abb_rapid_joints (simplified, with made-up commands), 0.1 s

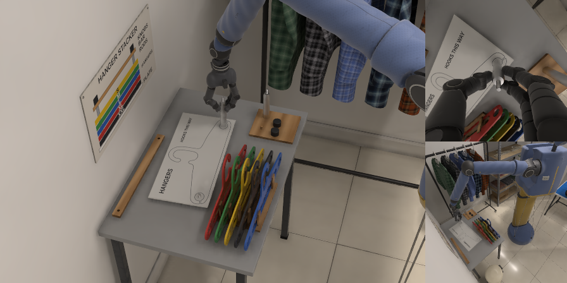R joints -15 102 -85 74 11 27 -61, 41 -1068 896, 0 1 -100, -92 39 0, 12, tips 0 -17 176, 15 20 178, -15 13 176. Torso joints 926. Base. Camera 1211 302 2504, -45 -55 -71, -75 66 -3
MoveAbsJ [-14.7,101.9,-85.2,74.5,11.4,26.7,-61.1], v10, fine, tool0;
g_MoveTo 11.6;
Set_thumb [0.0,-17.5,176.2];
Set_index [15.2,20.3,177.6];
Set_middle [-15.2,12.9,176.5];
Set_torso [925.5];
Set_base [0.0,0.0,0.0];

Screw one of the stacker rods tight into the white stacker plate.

MoveAbsJ [-9.8,101.8,-88.4,74.3,9.1,26.7,-36.8], v200, fine, tool0;
g_MoveTo 0.0;
Set_thumb [0.0,-1.7,169.5];
Set_index [15.2,8.7,173.8];
Set_middle [-15.2,5.6,173.7];
Set_base [0.0,-0.1,0.0];
